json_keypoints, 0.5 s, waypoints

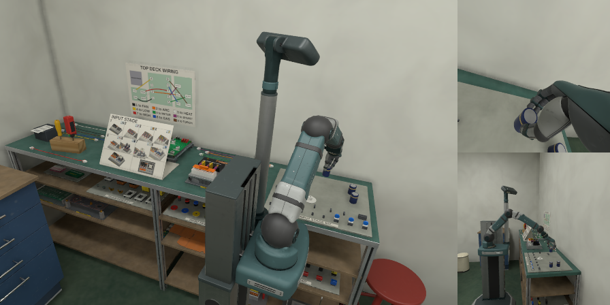R 162 662 155, -17 7 -98, 41 91 0, 29, tips 15 23 124, 24 67 125, 7 66 125. Base. Camera 157 -717 867, -32 83 -45, 92 38 4
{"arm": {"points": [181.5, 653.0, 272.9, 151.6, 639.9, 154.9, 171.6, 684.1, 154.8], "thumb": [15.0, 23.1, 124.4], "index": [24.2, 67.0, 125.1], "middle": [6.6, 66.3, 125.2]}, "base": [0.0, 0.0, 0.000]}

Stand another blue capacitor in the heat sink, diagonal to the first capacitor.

{"arm": {"points": [181.1, 653.1, 273.2, 154.2, 646.6, 155.2, 168.2, 677.4, 155.1], "thumb": [16.2, 33.6, 121.5], "index": [23.4, 62.0, 124.0], "middle": [6.3, 62.0, 124.0]}, "base": [-43.6, 0.0, 0.000]}
